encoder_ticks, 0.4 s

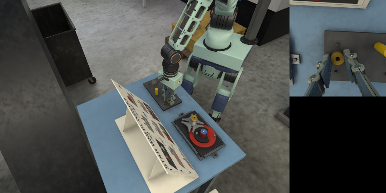R joints -11 30 -22 123 22 31 -20, 426 -60 917, 0 0 -100, -14 -99 0, 27. Torso joints 412. Base. Camera 961 246 1655, -49 -43 -76, -59 80 -7
1926,2392,1793,3444,2299,2399,1818,27,412,0,0,2048

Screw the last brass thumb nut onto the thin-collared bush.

1918,2378,1783,3445,2289,2412,1826,0,412,0,0,2048
